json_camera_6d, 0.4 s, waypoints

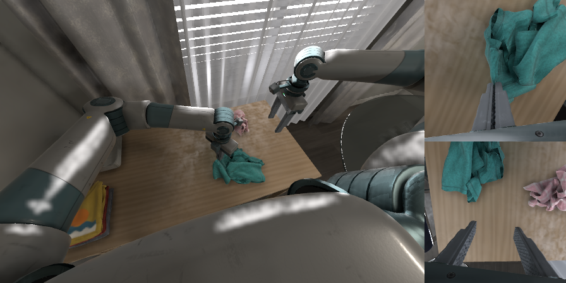R 276 -83 622, 0 54 84, -13 -84 53, 70. L 36 73 671, 0 53 85, 73 57 -36, 3. Base. Head -17 57. Camera 1469, 0 -54 -84
{"right": {"position": [0.276, -0.083, 0.622], "rotation": [-0.991, 0.114, -0.072, -0.135, -0.835, 0.533], "gripper": 0.070}, "left": {"position": [0.036, 0.073, 0.671], "rotation": [0.678, -0.624, 0.387, 0.735, 0.573, -0.363], "gripper": 0.003}, "base": [0.000, 0.000, 0.000], "head": [-0.301, 0.999]}

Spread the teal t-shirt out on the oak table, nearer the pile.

{"right": {"position": [0.276, -0.083, 0.622], "rotation": [-0.991, 0.114, -0.071, -0.135, -0.836, 0.533], "gripper": 0.070}, "left": {"position": [-0.032, 0.019, 0.629], "rotation": [0.779, -0.532, 0.332, 0.627, 0.659, -0.415], "gripper": 0.002}, "base": [0.000, 0.000, 0.000], "head": [-0.298, 0.999]}
